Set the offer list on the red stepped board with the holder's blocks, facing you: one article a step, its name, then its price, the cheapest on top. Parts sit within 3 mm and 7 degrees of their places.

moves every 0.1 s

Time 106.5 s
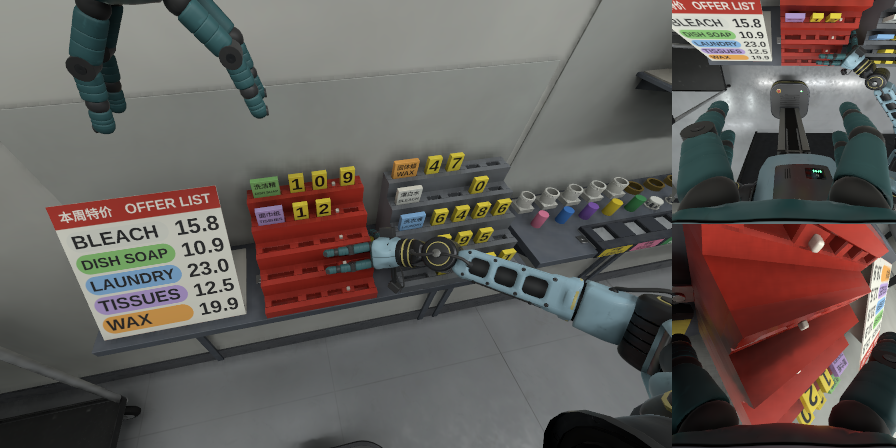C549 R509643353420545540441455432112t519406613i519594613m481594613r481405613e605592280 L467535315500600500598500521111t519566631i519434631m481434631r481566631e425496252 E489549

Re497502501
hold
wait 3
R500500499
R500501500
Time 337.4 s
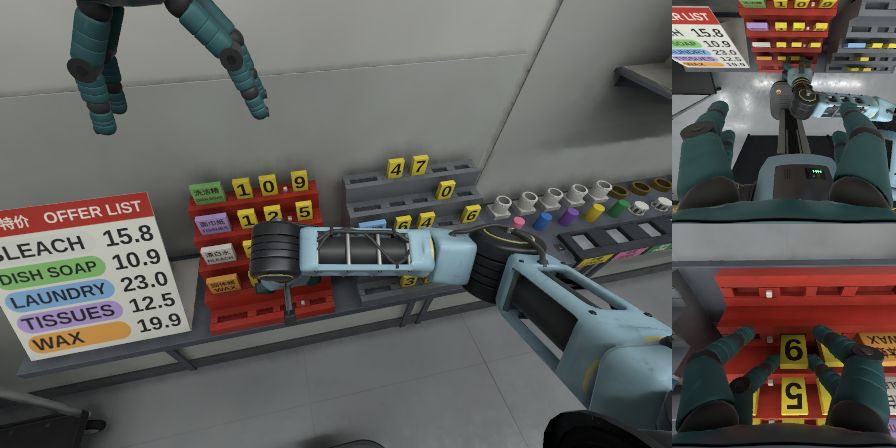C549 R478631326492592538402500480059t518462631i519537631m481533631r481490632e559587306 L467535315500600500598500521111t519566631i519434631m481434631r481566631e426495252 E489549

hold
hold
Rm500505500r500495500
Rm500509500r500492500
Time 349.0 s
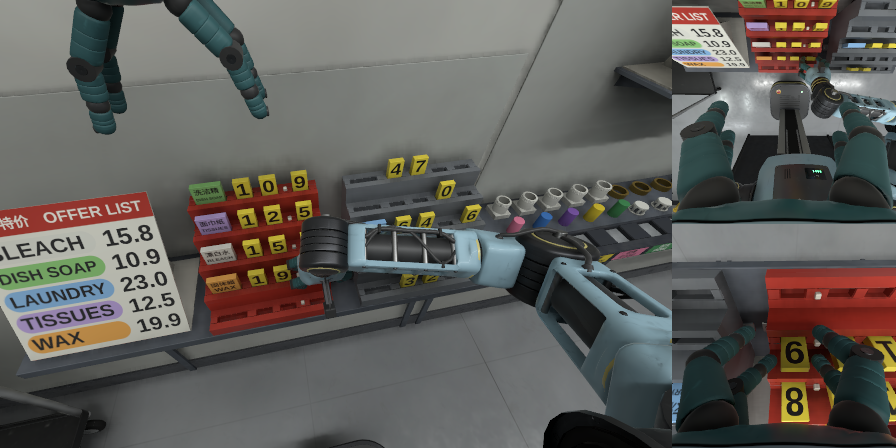C549 R494633330492592538402500480059t518462631i519537631m481539631r481485631e574587304 L467535315500600500598500521111t519566631i519434631m481434631r481566631e426495252 E489549

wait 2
R500492499t500498500i500502500m500501500r500476500
R501483498m500501500
R505470495r500479500e503487506
R512462494
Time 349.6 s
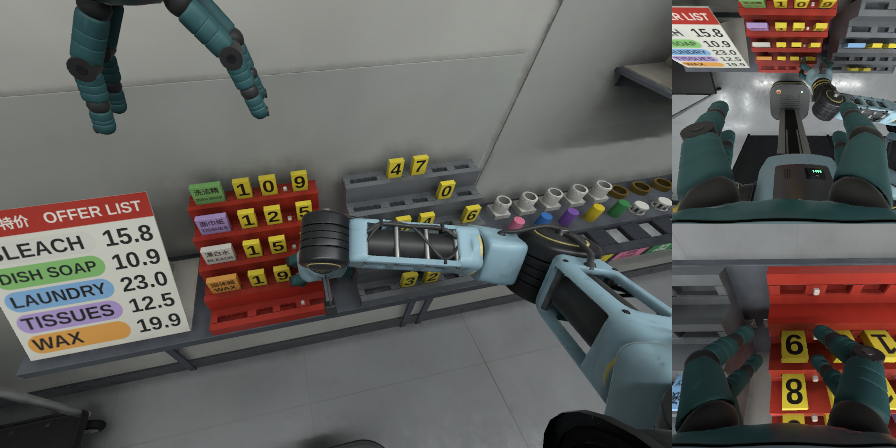C549 R494628329492592538402500479062t518461631i519539631m481540631r481465631e574586304 L467535315500600500598500521111t519566631i519434631m481434631r481566631e426495252 E489549

R527461503
R541465515
R551470525
R554474531
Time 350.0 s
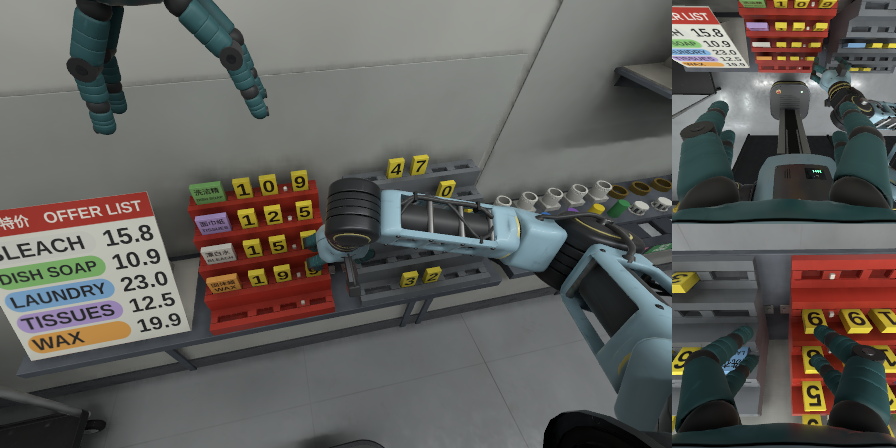C549 R505617333492592538402500479062t518461631i519539631m481540631r481461631e584580304 L467535315500600500598500521111t519566631i519434631m481434631r481566631e426495252 E489549

R552479531
R545485530
R533499526
R520512521
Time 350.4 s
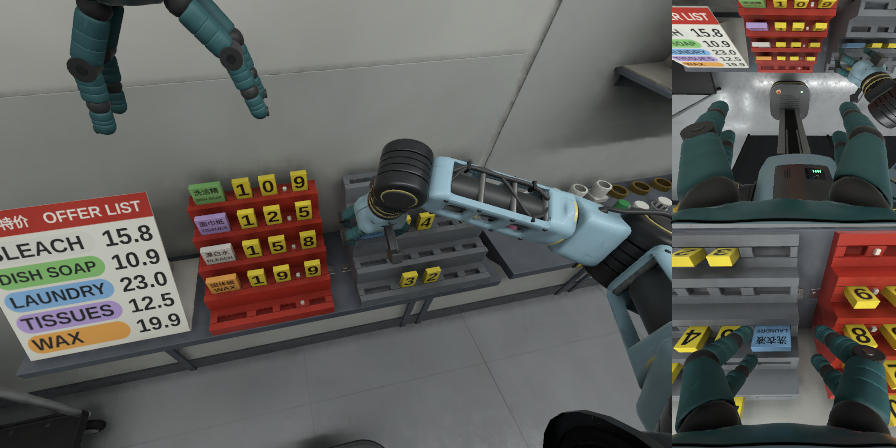C549 R519612343492592538402500479062t518461631i519539631m481540631r481461631e596575300 L467535315500600500598500521111t519566631i519434631m481434631r481566631e425495252 E489549

R510521514
R504524508
R501520503
R500514500
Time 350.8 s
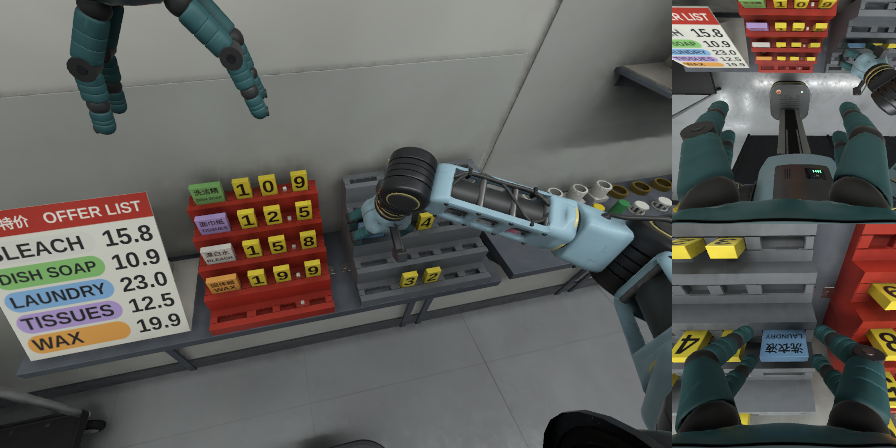C549 R522619347492592538402500480062t518460631i519539631m481540631r481461631e597577298 L467535315500600500598500521111t519566631i519434631m481434631r481566631e425495252 E489549

hold
hold
hold
hold
Rm500493500r500506500
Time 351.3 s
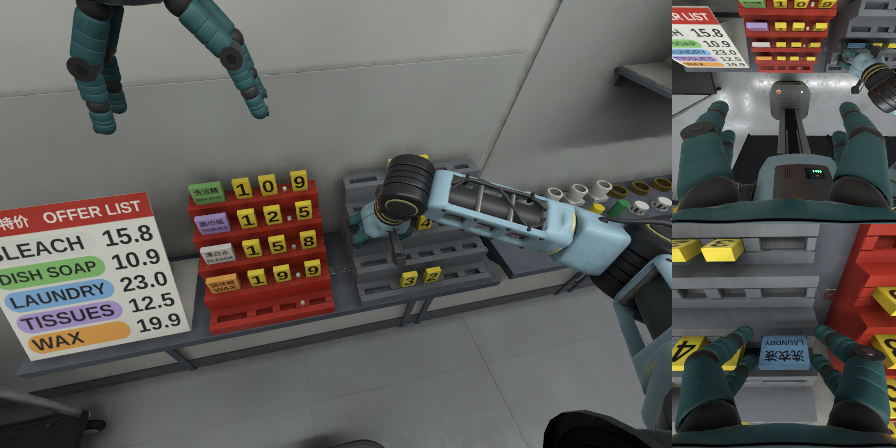C549 R522621347492592538402500480062t518460631i519539631m481540631r481461631e597577298 L467535315500600500598500521111t519566631i519434631m481434631r481566631e425495252 E489549

hold
Rr500506500
Rm500496500r500504500
Rm500493500r500507500
Rm500491500r500510499
Rm500488500r500512499
Rm500487499r500514498
Rm500486498r500515498
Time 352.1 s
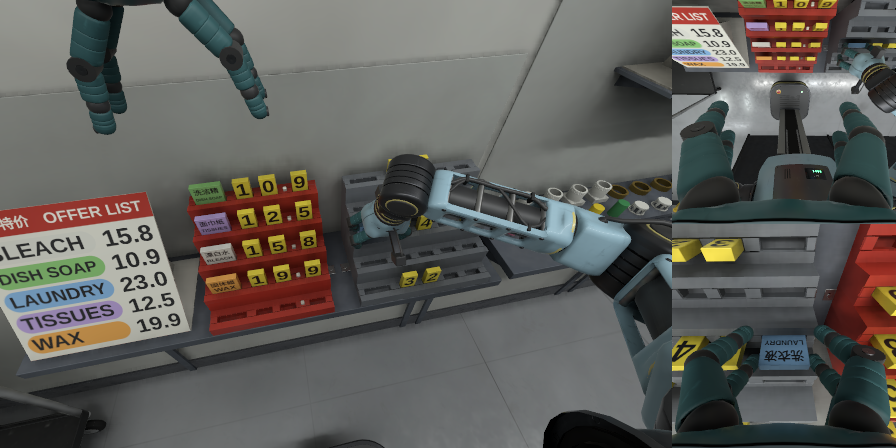C549 R522621347492592538402500480062t518460631i519539631m481535632r481465631e597577298 L467535315500600500598500521111t519566631i519434631m481434631r481566631e425495252 E489549

hold
hold
R500494499
R500487498
R500474495
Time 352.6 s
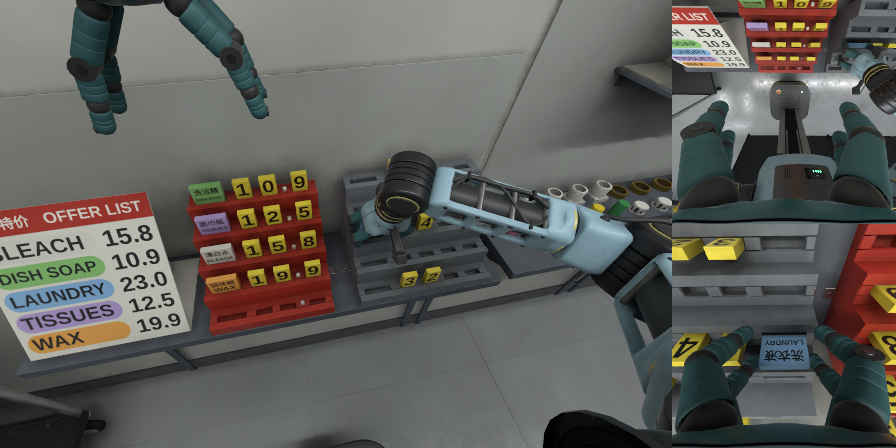C549 R522619347492592538402500479062t518460631i519539631m481535632r481466631e597577298 L467535315500600500598500521111t519566631i519434631m481434631r481566631e425495252 E489549

R500464490
R494462479
R485469468
R469485462
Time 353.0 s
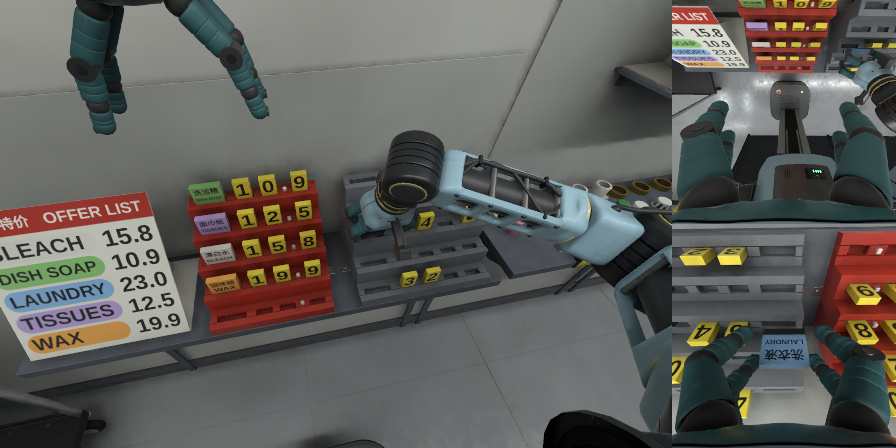C549 R519608340492592538402500480062t518460631i519539631m481535632r481466631e596574299 L467535315500600500598500521111t519566631i519434631m481434631r481566631e425495252 E489549

R453500462e462508519
R442512463e449513521
R437517465e442513520
R436519465e438516515
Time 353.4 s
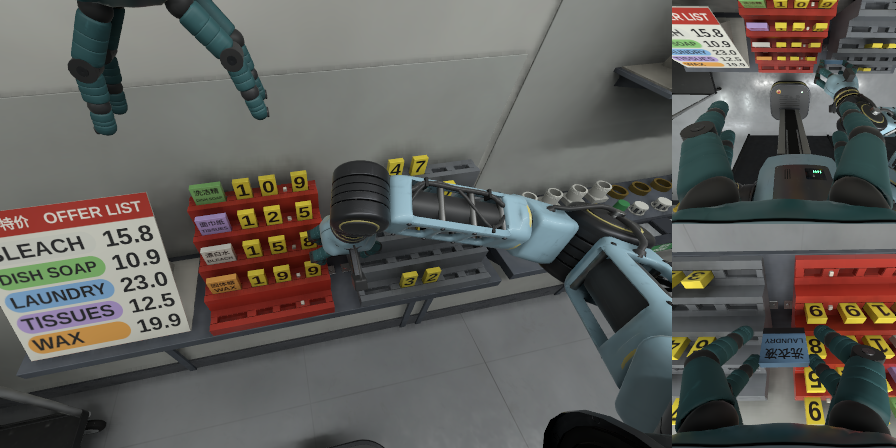C549 R502612329493592538402501480062t518460631i519539631m481535632r481466631e583577305 L467535315500600500598500521111t519566631i519434631m481434631r481566631e426495252 E489549

R436519465e436515510
R436519465
R435519465
R435519465
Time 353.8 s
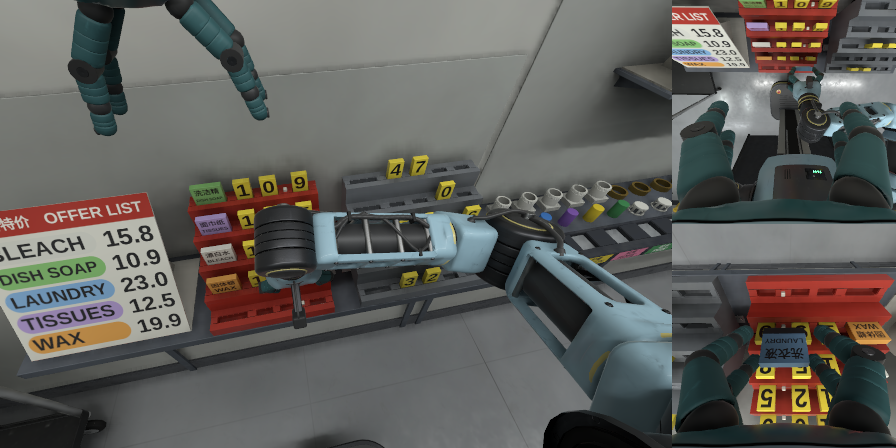C549 R482618318493592538402501480062t518460631i519539631m481535632r481466631e562582308 L467535315500600500598500521111t519566631i519434631m481434631r481566631e426495252 E489549

R435519465
R436519466
R437520468
R442523477
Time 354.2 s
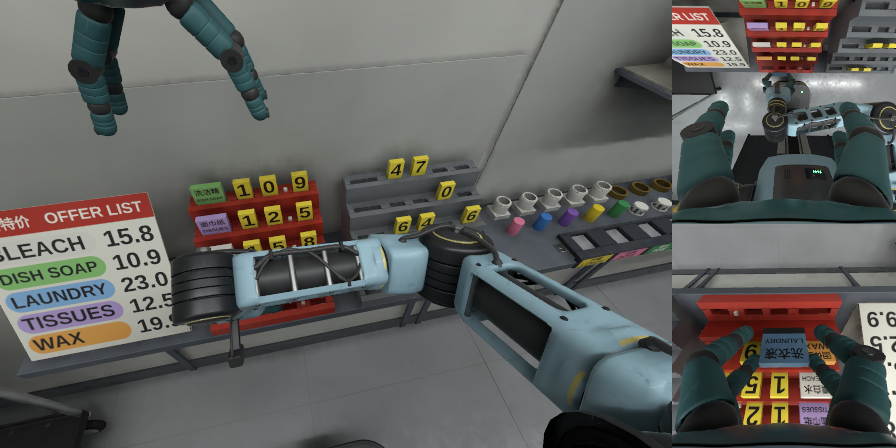C549 R464624309493592538402501480062t518460631i519539631m481535632r481466631e541585304 L467535315500600500598500521111t519566631i519434631m481434631r481566631e426495252 E489549

R450527489
R465531501
R479532509
R490527510
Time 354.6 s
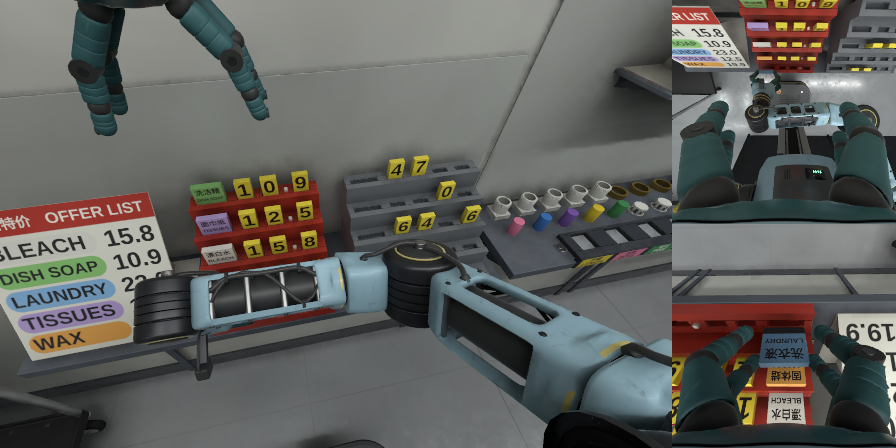C549 R450634308493592538402501480062t518460631i519539631m481535632r481466631e529586298 L467535315500600500598500521111t519566631i519434631m481434631r481566631e426495253 E489549

R497520507
R500512503
hold
hold
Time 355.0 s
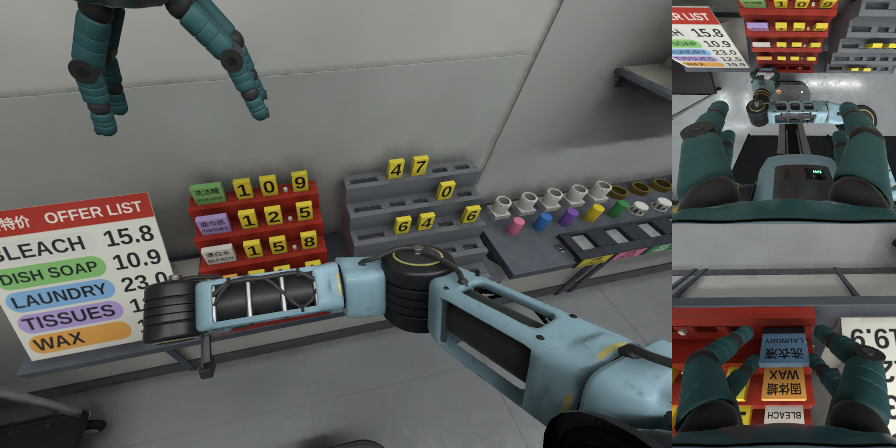C549 R449638309492592538402500480062t518460631i519539631m481535632r481466631e529588297 L467535315500600500598500521111t519566631i519434631m481434631r481566631e426495252 E489549

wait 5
R502499500
hold
hold
hold
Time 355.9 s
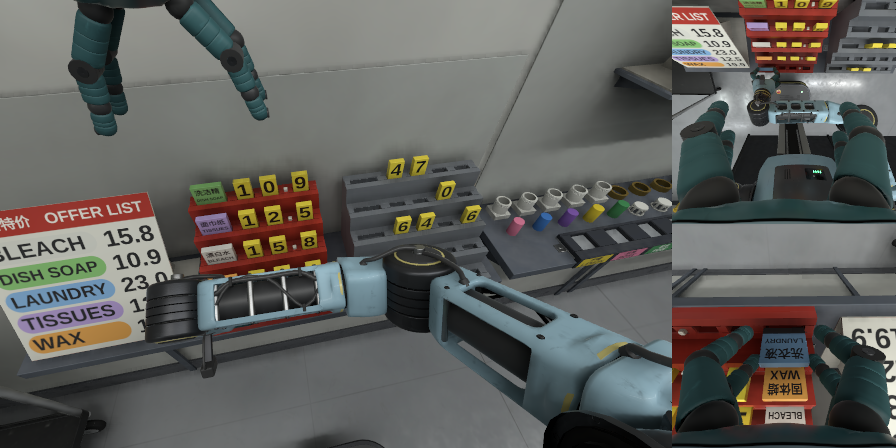C549 R449638310492592538402500480062t518460631i519539631m481535632r481466631e529588297 L467535315500600500598500521111t519566631i519434631m481434631r481566631e426495252 E489549

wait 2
R500500499
R500502499
R500503499
R501505499
R501506500
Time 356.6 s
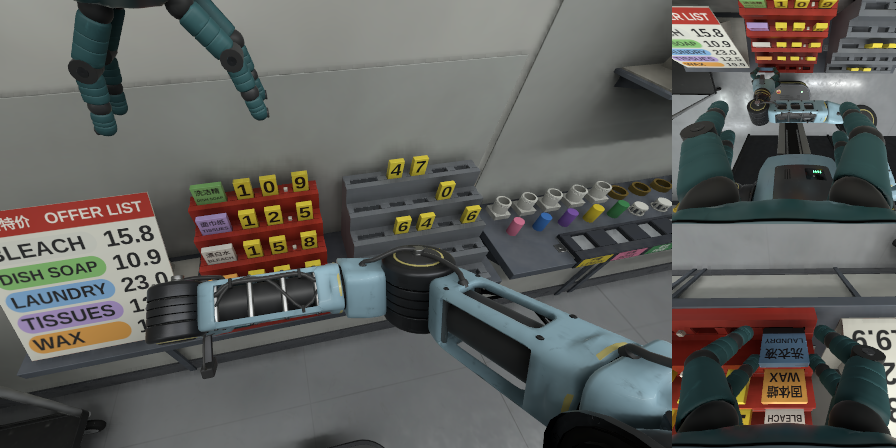C549 R449640309492592538402500480062t518460631i519539631m481535632r481466631e529588297 L467535315500600500598500521111t519566631i519434631m481434631r481566631e426495252 E489549

R501507500
R501507500
R501507499
hold
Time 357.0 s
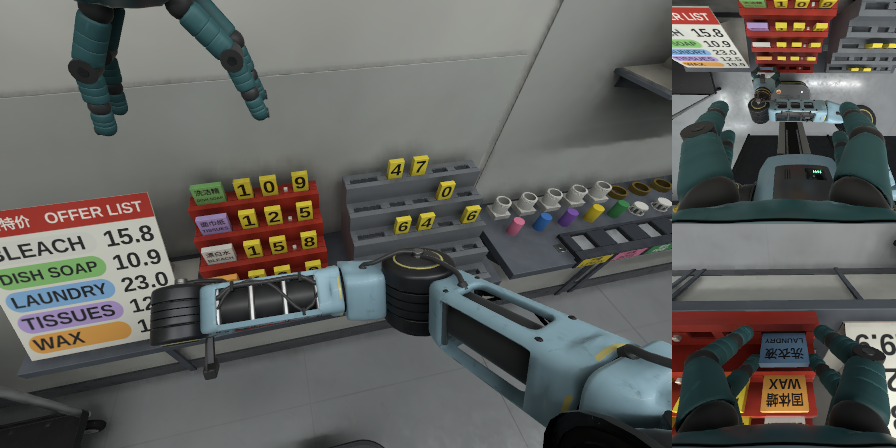C549 R449642310492592538402500480062t518460631i519539631m481535632r481466631e529589297 L467535315500600500598500521111t519566631i519434631m481434631r481566631e426495252 E489549

hold
hold
Rm500510500r500490500
Rm500516499r500484499
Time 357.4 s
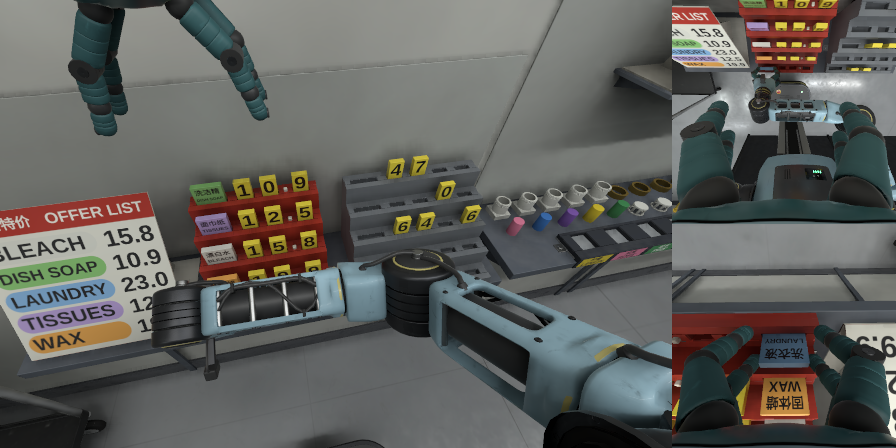C549 R449642310492592538402500480062t518460631i519539631m481535632r481465632e529589296 L467535315500600500598500521111t519566631i519434631m481434631r481566631e426495253 E489549

hold
hold
Rm500500499r500499500
Rm500496500r500504500
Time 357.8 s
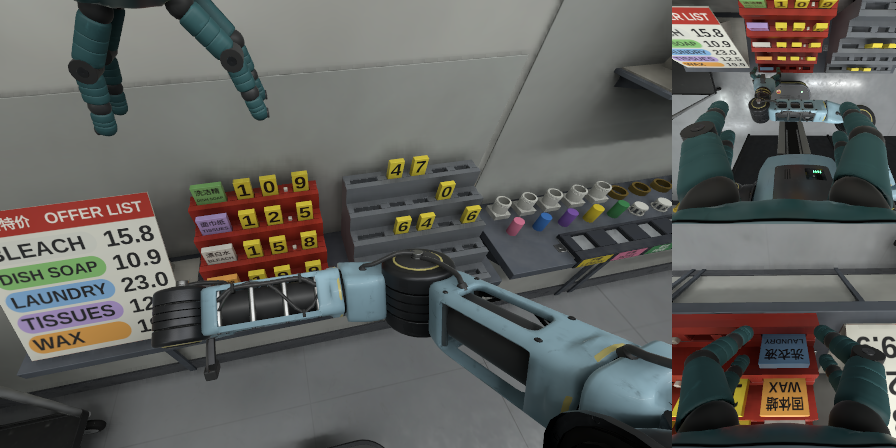C549 R449643310492592538402500480062t518460631i519539631m481549631r481451631e529589296 L467535315500600500598500521111t519566631i519434631m481434631r481566631e426495252 E489549

hold
hold
Rm500498500
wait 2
R501492499t500502500i500499500m500495500r500506500
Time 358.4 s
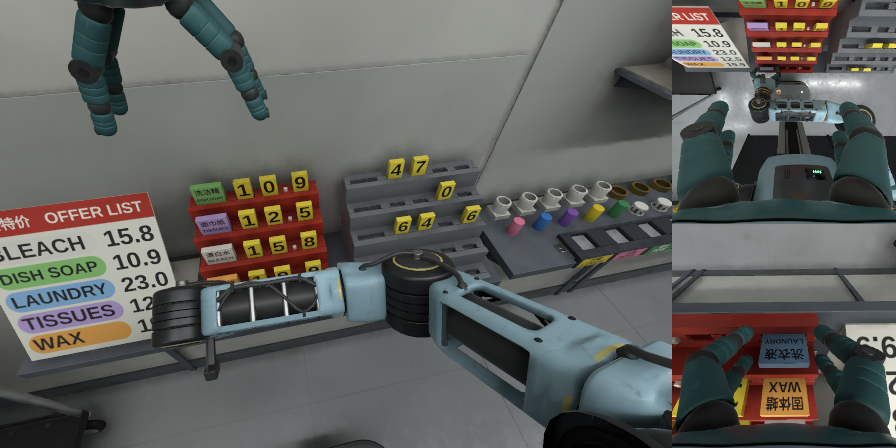C549 R449643310492592538402500480062t518460631i519539631m481545631r481455631e529589296 L467535315500600500598500521111t519566631i519434631m481434631r481566631e426495252 E489549

R502483497m500495500
R508472494m500495500
R518467492t500502500i500496500r500503500e513491513
R536472496t500506500i500490499m500492500r500508500
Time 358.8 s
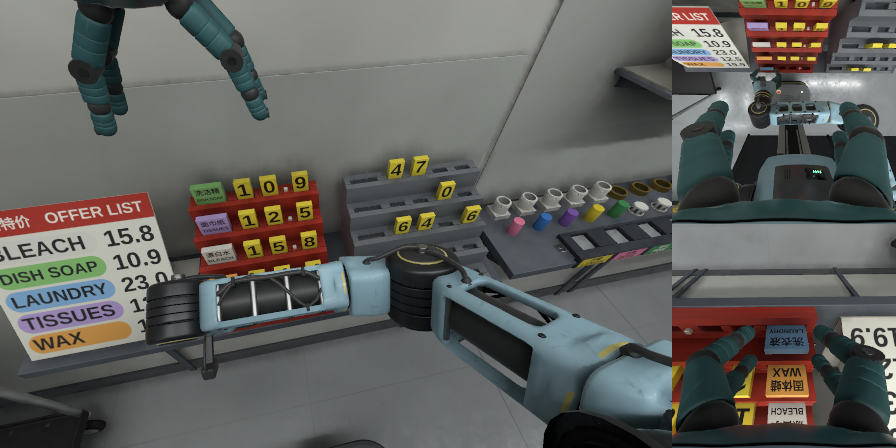C549 R450637309492592538402500479060t518462631i519538631m481540631r481460631e531588298 L467535315500600500598500521111t519566631i519434631m481434631r481566631e426495252 E489549

R553482502t500499500i500500499m500498500r500502500
R566492509t500498500i500502500
R573497513
R576499515t500499500
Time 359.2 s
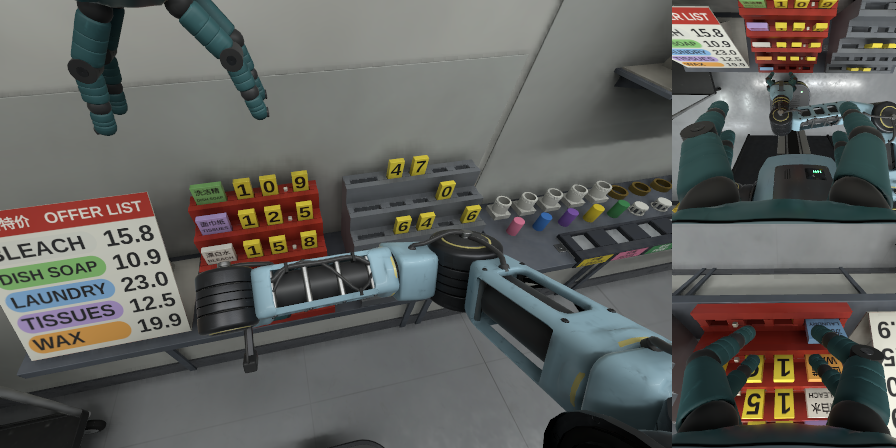C549 R469631310491592538402499479058t518462631i519536631m481537631r481463631e548588304 L467535315500600500598500521111t519566631i519434631m481434631r481566631e426495252 E489549

R577500515
R577500515
R577500514
R577500515
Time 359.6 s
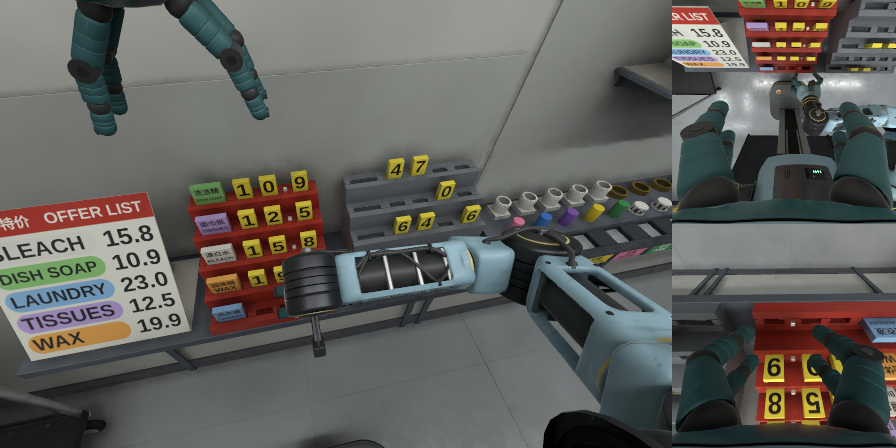C549 R490631315491592538402499479059t518462631i519537631m481537631r481463631e573587304 L467535315500600500598500521111t519566631i519434631m481434631r481566631e425495252 E489549

R577500515e577478479
R576500515
R576499515
R576499515
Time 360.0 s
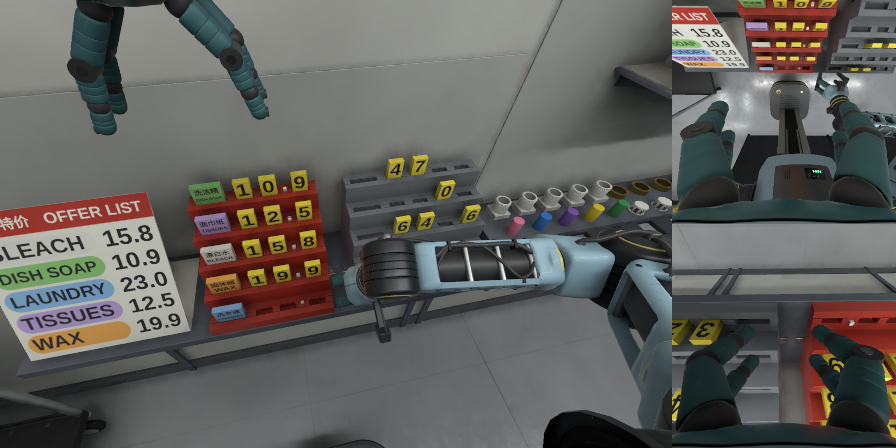C549 R517631321491592538402499479059t518462631i519537631m481537631r481463631e598579296 L467535315500600500598500521111t519566631i519434631m481434631r481566631e425495252 E489549

R576499514
R575500514
R573500514
R569500514
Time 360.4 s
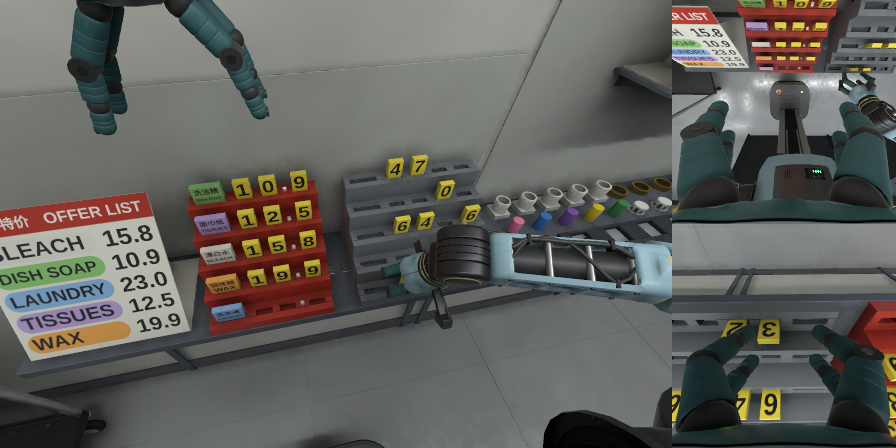C549 R541631326491592538402499479059t518462631i519537631m481537631r481463631e617568280 L467535315500600500598500521111t519566631i519434631m481434631r481566631e425495253 E489549

R562502514
R546511515
R530521514
R516526511
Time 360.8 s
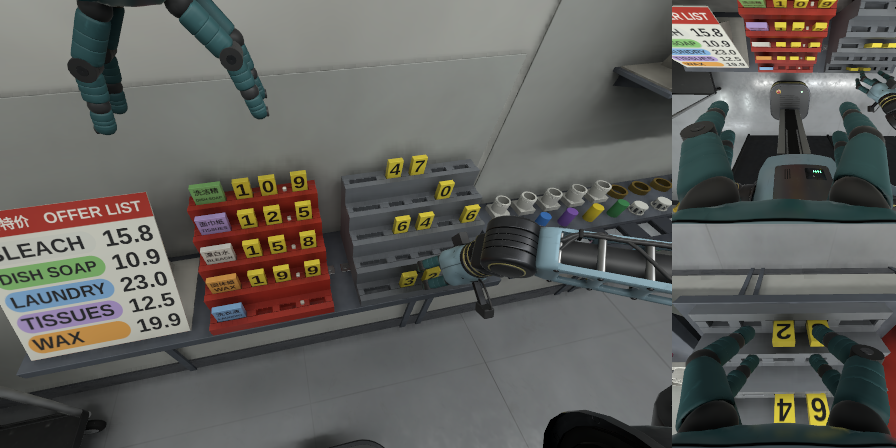C549 R557635331491592538402499479059t518462631i519537631m481537631r481463631e623560270 L467535316500600500598500521111t519566631i519434631m481434631r481566631e425495253 E489549

R507526507
R502520503
R500514500
hold
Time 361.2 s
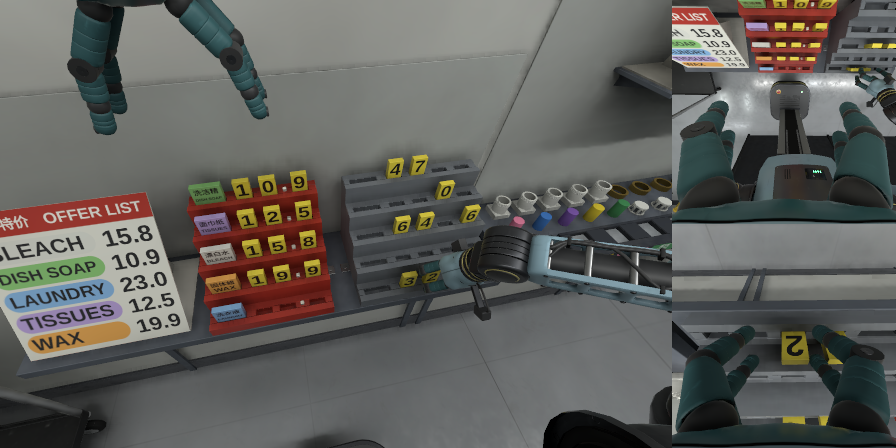C549 R559641333492592538402500479059t518462631i519537631m481537631r481463631e622563271 L467535316500600500598500521111t519566631i519434631m481434631r481566631e425495252 E489549

hold
R499501499
hold
hold
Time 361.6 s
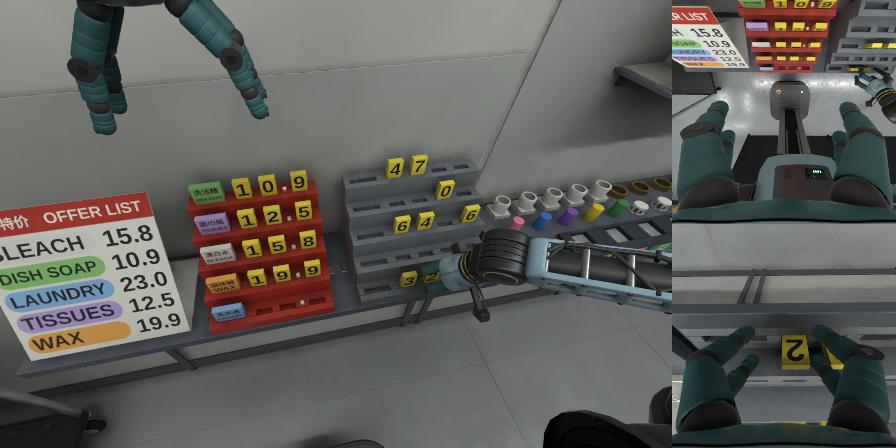C549 R559643333492592538402500480059t518462631i519537631m481537631r481463631e622563271 L467535316500600500598500521111t519566631i519434631m481434631r481566631e425495253 E489549

R499499499
hold
hold
R498499499
R497498499
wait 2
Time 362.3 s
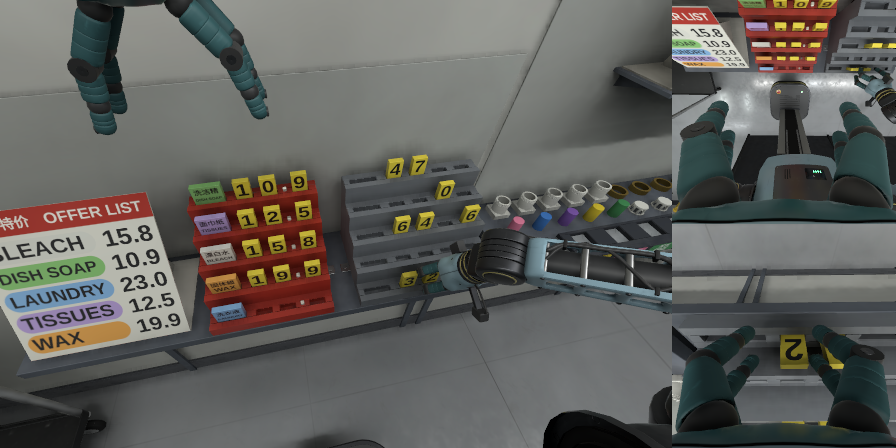C549 R559643333492592538402500480059t518462631i519537631m481537631r481463631e622563272 L467535316500600500598500521111t519566631i519434631m481434631r481566631e425495253 E489549

R499499498
hold
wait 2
Rm500495500r500511500
Rr500506502
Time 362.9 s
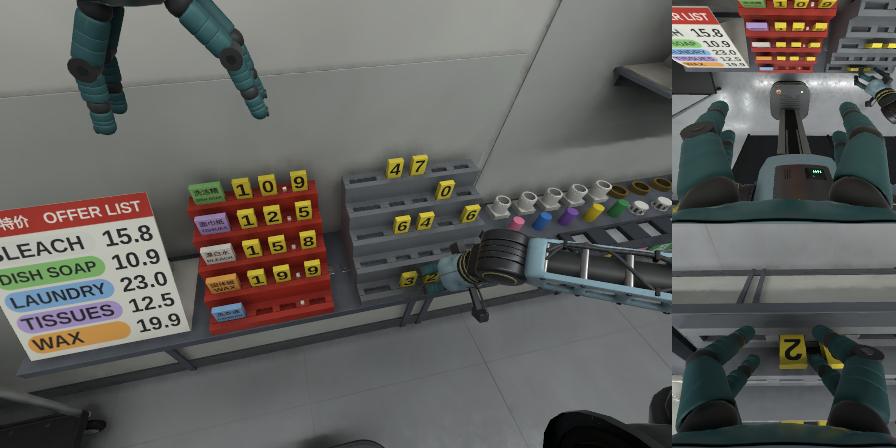C549 R559643333492592538402500480059t518462631i519537631m481536631r481466631e622563272 L467535316500600500598500521111t519566631i519434631m481434631r481566631e425495253 E489549

Rr500506502
Rr500506502
Rr500508501
Rr500510500
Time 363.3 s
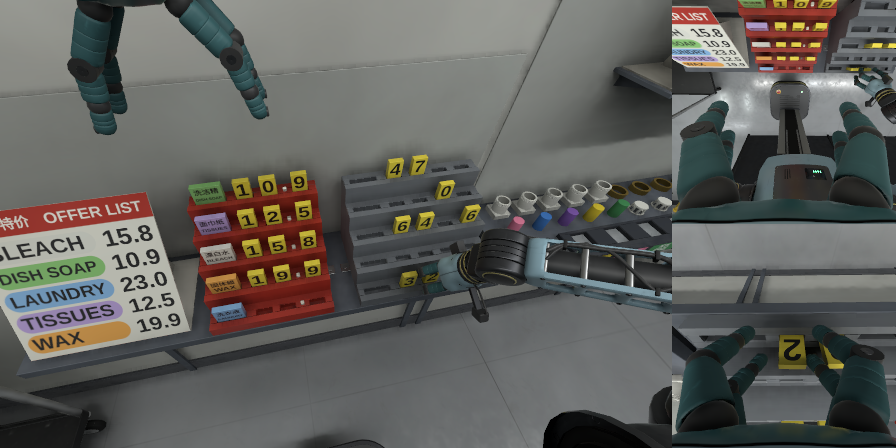C549 R559643333492592538402500480059t518462631i519537631m481533631r481474633e622563272 L467535316500600500598500521111t519566631i519434631m481434631r481566631e425495253 E489549

Rr500510500
Rr500510499
Rr500510499
Rr500511498
